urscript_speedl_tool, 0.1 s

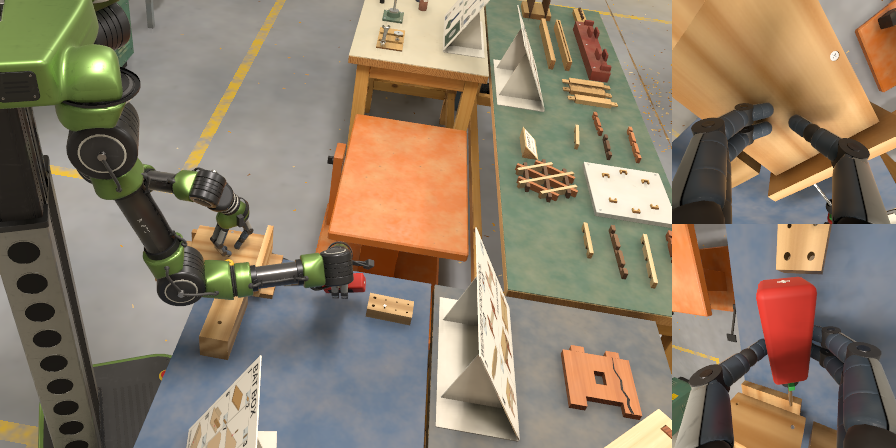R 129 1236 1258, 13 93 34, 0 34 -94, 35, tips 0 -23 142, 12 29 147, -12 29 147. L -161 1234 1357, 0 100 -1, 78 1 62, 16, tips 0 14 141, 12 -19 143, -12 -20 143. Base. Camera 2108, 6 64 77, 100 -9 0

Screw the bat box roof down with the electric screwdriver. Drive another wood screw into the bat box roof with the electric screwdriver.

speedl(in_tool([0.088, -0.004, -0.039, -0.14, 0.66, -0.25]), a=5) # right
rq_move(215) # right
set_thumb([0.000, 0.000, 0.000]) # right
set_index([0.000, 0.000, 0.000]) # right
set_middle([0.000, 0.000, 0.000]) # right
speedl(in_tool([0.000, 0.000, 0.000, 0.00, 0.00, 0.00]), a=5) # left
rq_move(190) # left
set_thumb([0.000, 0.000, 0.000]) # left
set_index([0.000, 0.000, 0.000]) # left
set_middle([0.000, 0.000, 0.000]) # left
set_base([0.003, -0.001, 0.00])
